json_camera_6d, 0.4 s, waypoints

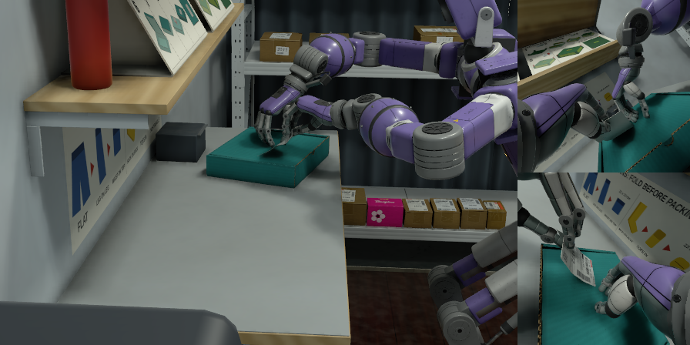R 47 -82 2030, 1 96 28, -90 13 -42, 20, tips 15 29 124, 21 64 125, 4 64 125, -13 65 121. L 83 -103 1914, -56 58 59, 62 77 -18, 0, tips 15 -41 124, 21 -52 125, 5 -52 124, -12 -47 120. Base. Camera 655, 1 -94 -33
{"right": {"position": [0.047, -0.082, 2.030], "rotation": [0.436, 0.248, -0.865, -0.900, 0.126, -0.417], "gripper": 0.020, "thumb": [0.015, 0.029, 0.124], "index": [0.021, 0.064, 0.125], "middle": [0.004, 0.064, 0.125], "ring": [-0.013, 0.065, 0.121]}, "left": {"position": [0.083, -0.103, 1.914], "rotation": [0.555, -0.266, 0.788, 0.618, 0.766, -0.176], "gripper": 0.000, "thumb": [0.015, -0.041, 0.124], "index": [0.021, -0.052, 0.125], "middle": [0.005, -0.052, 0.124], "ring": [-0.012, -0.047, 0.120]}, "base": [0.000, 0.000, 0.000]}

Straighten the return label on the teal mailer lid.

{"right": {"position": [0.048, -0.071, 2.034], "rotation": [0.434, 0.244, -0.867, -0.900, 0.138, -0.412], "gripper": 0.021, "thumb": [0.016, 0.031, 0.124], "index": [0.021, 0.065, 0.126], "middle": [0.004, 0.070, 0.129], "ring": [-0.013, 0.065, 0.122]}, "left": {"position": [0.082, -0.107, 1.913], "rotation": [0.555, -0.266, 0.788, 0.613, 0.771, -0.171], "gripper": 0.000, "thumb": [0.013, -0.057, 0.117], "index": [0.020, -0.041, 0.120], "middle": [0.005, -0.046, 0.121], "ring": [-0.012, -0.047, 0.120]}, "base": [0.000, 0.000, 0.000]}
